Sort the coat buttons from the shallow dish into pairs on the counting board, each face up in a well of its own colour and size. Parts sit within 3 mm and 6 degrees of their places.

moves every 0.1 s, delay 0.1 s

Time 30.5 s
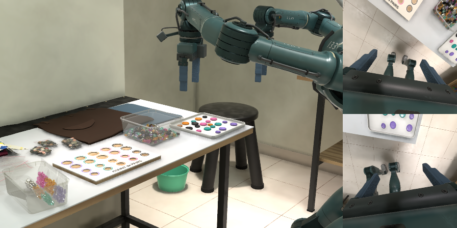C517 R580595690500600501532499595110e641552733 L514586615500600500532500595110e538543545

hold
B503499496
B510498485
B519496470
B529494456
B537491444
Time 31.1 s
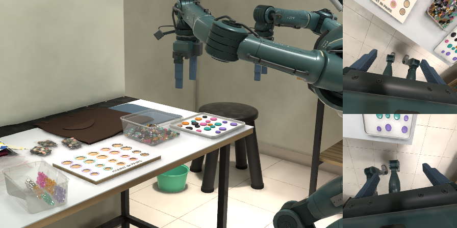C517 R581595698500600501539499592110e645552736 L510586628500600500539500592110e528543557

B544489435
B547488429
B549488426
B548488426
B546488430
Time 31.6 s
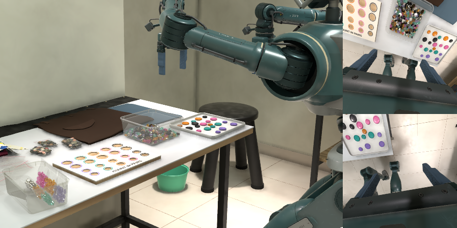C517 R588595726500600501562499579110e660552746 L501586677500600500562500579110e501543603

B542489436
B535492446
B527494458
B518496472
B509498486
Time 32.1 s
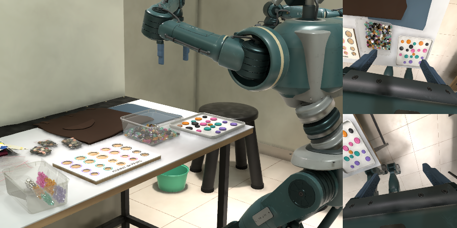C517 R598595744500600500575499566110e673552751 L503586712500600499575501566110e490543639

hold
hold
hold
hold
hold
hold
